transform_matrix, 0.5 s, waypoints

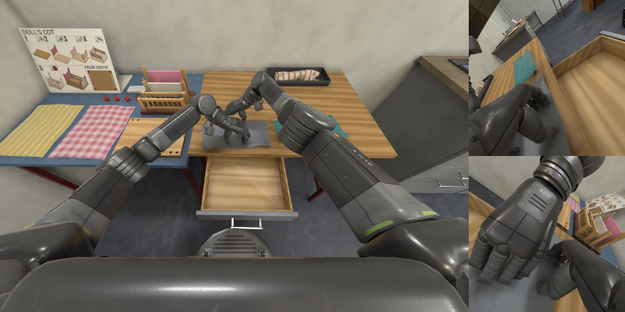R 608 -2 820, -5 0 -100, 4 100 0, 46, tips 15 16 124, 21 77 125, 4 77 125, -13 78 121, -27 80 109. L 506 -9 818, -4 -5 -100, -6 100 -5, 46, tips 15 -16 124, 21 -77 125, 4 -77 125, -13 -78 121, -28 -80 109. Base. Head 0 54. Camera 90 1 1359, 54 0 -84, 0 -100 0
right matrix: -0.998 0.037 -0.054 0.608 0.037 0.999 0.002 -0.002 0.054 0.000 -0.999 0.820; gripper: 0.046; thumb: 0.015 0.016 0.124; index: 0.021 0.077 0.125; middle: 0.004 0.077 0.125; ring: -0.013 0.078 0.121; little: -0.027 0.080 0.109
left matrix: -0.997 -0.065 -0.041 0.506 -0.063 0.997 -0.048 -0.009 0.044 -0.046 -0.998 0.818; gripper: 0.046; thumb: 0.015 -0.016 0.124; index: 0.021 -0.077 0.125; middle: 0.004 -0.077 0.125; ring: -0.013 -0.078 0.121; little: -0.028 -0.080 0.109
base: 0.000 0.000 0.000
head: 0.000 0.949

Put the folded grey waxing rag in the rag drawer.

right matrix: -0.998 0.036 -0.056 0.608 0.036 0.999 0.002 -0.003 0.056 0.000 -0.998 0.823; thumb: 0.015 0.015 0.124; middle: 0.004 0.078 0.125; ring: -0.012 0.077 0.121; little: -0.028 0.080 0.109
left matrix: -0.997 -0.065 -0.041 0.506 -0.063 0.997 -0.048 -0.009 0.044 -0.046 -0.998 0.820; index: 0.020 -0.077 0.125; ring: -0.013 -0.077 0.121
